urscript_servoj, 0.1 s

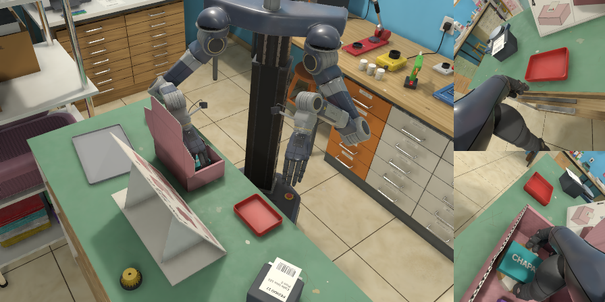R joints 55 46 -72 104 60 -77 -19, 463 -133 36, 0 0 -100, 60 80 0, 65, tips 15 7 124, 24 87 125, 6 87 125, -10 41 65, -22 40 58. L joints 54 47 -66 121 31 -98 35, 458 202 100, 0 0 -100, -100 0 0, 96, tips 15 12 123, 21 -106 124, 4 -106 125, -13 -107 122, -28 -104 102. Torso joints 569. Base. Camera 1471 286 1068, -71 -22 -67, -31 95 3
servoj([0.9596, 0.8053, -1.2630, 1.8203, 1.0460, -1.3521, -0.3295]) # right
rq_move(82) # right
set_thumb([0.015, 0.007, 0.124]) # right
set_index([0.024, 0.087, 0.125]) # right
set_middle([0.006, 0.087, 0.125]) # right
set_ring([-0.010, 0.041, 0.065]) # right
set_little([-0.022, 0.040, 0.058]) # right
servoj([0.9433, 0.8129, -1.1474, 2.1051, 0.5370, -1.7169, 0.6073]) # left
rq_move(0) # left
set_thumb([0.015, 0.012, 0.123]) # left
set_index([0.021, -0.106, 0.124]) # left
set_middle([0.004, -0.106, 0.125]) # left
set_ring([-0.013, -0.107, 0.122]) # left
set_little([-0.028, -0.104, 0.102]) # left
set_torso([0.569])
set_base([0.000, 0.000, 0.0000])

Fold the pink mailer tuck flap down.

servoj([0.9514, 0.8180, -1.2507, 1.8261, 1.0552, -1.3631, -0.3178]) # right
set_thumb([0.015, 0.007, 0.125]) # right
set_ring([-0.010, 0.040, 0.065]) # right
set_base([0.000, 0.000, 0.0001])
